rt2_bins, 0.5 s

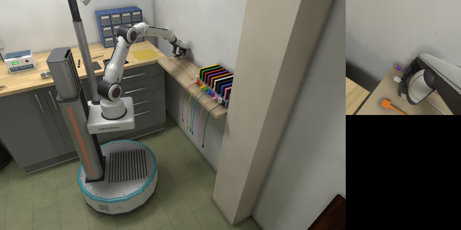R 611 536 918, -2 16 -99, 93 36 4, 0, tips 24 57 154, 26 76 156, 9 64 89, -14 60 79, -31 59 72. Base. Camera 241 -1273 1728, 13 78 -61, 98 -18 -1

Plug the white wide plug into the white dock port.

0 129 126 132 128 128 128 255 128 128 128 128 128 128 128 128 128 128 128 128 128 128 128 128 128 128
